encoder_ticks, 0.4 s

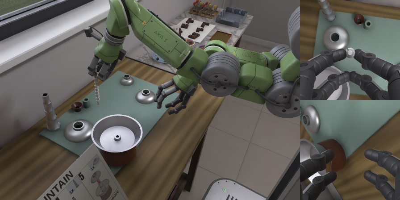R joints -49 -23 64 67 156 82 -22, 432 201 140, 42 46 -78, -52 -58 -63, 42, tips 18 -29 146, 18 29 146, -18 29 147, -18 -29 146. L joints 14 1 80 40 45 -123 129, 617 324 270, 38 5 -93, 16 -99 1, 8, tips 18 11 146, 18 -13 146, -18 -5 145, -18 5 145. Torso joints 808. Base. Camera 106 842 765, 40 -65 -64, -83 -55 5
1490,1783,2778,2813,3818,2980,1793,42,18,-29,146,18,29,146,-18,29,147,-18,-29,146,2210,2063,2959,2502,2558,650,3511,8,18,11,146,18,-13,146,-18,-5,145,-18,5,145,808,0,0,2048

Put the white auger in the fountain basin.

1490,1776,2798,2801,3817,2980,1793,42,18,-29,146,18,28,147,-18,29,147,-18,-29,146,2297,1838,3105,2655,2656,517,3580,0,18,-4,139,18,9,136,-18,14,135,-18,-14,135,804,0,0,2048
